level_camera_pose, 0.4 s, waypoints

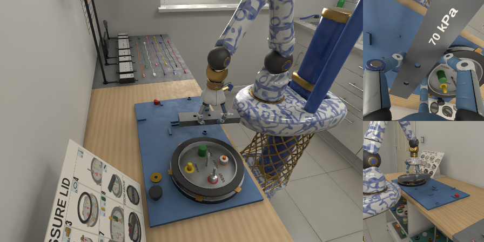R 127 518 633, 0 100 0, 13 0 -99, 64, tips 0 -47 147, 31 19 146, -30 20 146. Base. Camera 639, 2 64 76, 100 -3 0
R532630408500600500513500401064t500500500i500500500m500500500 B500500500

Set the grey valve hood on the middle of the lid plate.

R531625386500600500587499450049t500518497i497489498m506485497
